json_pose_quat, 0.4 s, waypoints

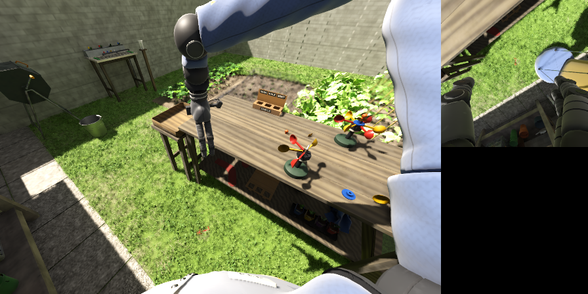R 620 45 1100, 0 0 -100, -97 -24 0, 152, tips 0 -93 176, 15 90 178, -15 91 178. Base. Camera 138 -5 1509, 72 -3 -70, -5 -100 0
{"arm": {"position": [0.620, 0.045, 1.100], "rotation": [0.001, -0.788, 0.616, -0.002], "gripper": 0.152, "thumb": [0.000, -0.093, 0.176], "index": [0.015, 0.090, 0.178], "middle": [-0.015, 0.091, 0.178]}, "base": [0.000, 0.000, 0.000]}

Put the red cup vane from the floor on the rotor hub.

{"arm": {"position": [0.621, 0.045, 1.099], "rotation": [0.002, -0.788, 0.616, -0.001], "thumb": [0.000, -0.092, 0.177], "middle": [-0.015, 0.091, 0.179]}, "base": [-0.021, 0.008, 0.091]}
